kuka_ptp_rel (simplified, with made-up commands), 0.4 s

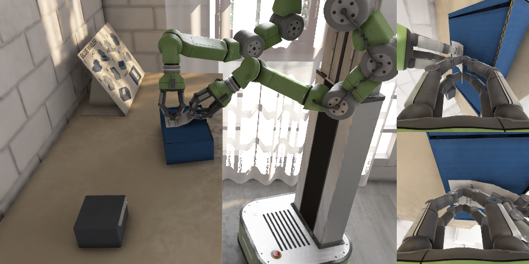R joints -10 -7 67 47 160 118 -23, 544 -29 101, 10 36 -93, -99 7 -8, 0, tips 18 -4 145, 18 5 145, -18 4 145, -18 -5 145. L joints -49 -43 59 85 -20 -74 71, 466 -21 110, 82 -5 -57, -57 5 -82, 0, tips 19 4 146, 18 -6 146, -18 -6 146, -18 4 146. Torso joints 755. Base. Camera 696 1066 754, -18 -82 -55, -97 23 -2

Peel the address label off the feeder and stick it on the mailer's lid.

R: PTP_REL {A1 -0.05, A2 -0.19, A3 0.13, A4 0.15, A5 -0.06, A6 0.06, A7 0.03}
R: GRIP(0.3)
L: PTP_REL {A1 -1.34, A2 -2.69, A3 2.11, A4 2.08, A5 3.94, A6 -4.67, A7 0.89}
L: GRIP(0.1)
L: SET_thumb({thumb_x 0.0, thumb_y 11.5, thumb_z 5.1})
L: SET_index({index_x 0.0, index_y -17.1, index_z 8.1})
L: SET_middle({middle_x 0.0, middle_y -15.6, middle_z 7.0})
L: SET_ring({ring_x 0.0, ring_y 14.8, ring_z 7.1})
